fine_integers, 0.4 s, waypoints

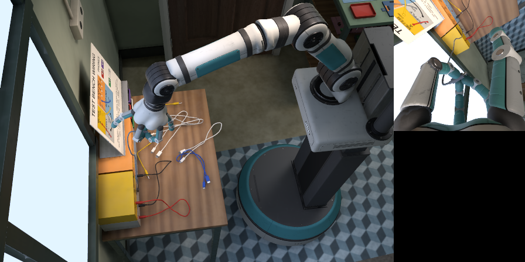R 731 188 1333, 30 7 -95, -3 100 7, 7, tips 0 -11 132, 89 -29 145, 7 10 132, -7 10 132, -89 -29 145. Base. Camera 628 781 2360, -5 -49 -87, -99 11 0
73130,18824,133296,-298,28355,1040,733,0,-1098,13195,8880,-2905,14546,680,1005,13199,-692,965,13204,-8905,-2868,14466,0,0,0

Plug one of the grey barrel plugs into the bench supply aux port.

72511,18838,128428,-182,28360,1020,0,0,119,12241,8907,-2931,14533,-17,-1,12333,-13,20,12346,-8872,-2855,14481,8,0,-7
